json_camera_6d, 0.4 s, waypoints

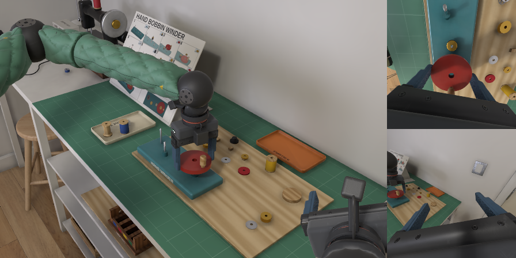R 247 101 610, 34 -36 87, 87 -22 -44, 110. L 2 82 1041, -1 84 54, 90 -23 37, 88. Camera 716, 1 -84 -54
{"right": {"position": [0.247, 0.101, 0.610], "rotation": [-0.350, -0.906, -0.239, 0.872, -0.221, -0.438], "gripper": 0.110}, "left": {"position": [0.002, 0.082, 1.041], "rotation": [-0.438, -0.491, 0.753, 0.899, -0.234, 0.371], "gripper": 0.088}}

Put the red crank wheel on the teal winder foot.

{"right": {"position": [0.247, 0.101, 0.610], "rotation": [-0.351, -0.905, -0.238, 0.871, -0.222, -0.438], "gripper": 0.110}, "left": {"position": [0.001, 0.087, 1.046], "rotation": [-0.431, -0.493, 0.756, 0.902, -0.230, 0.365], "gripper": 0.078}}
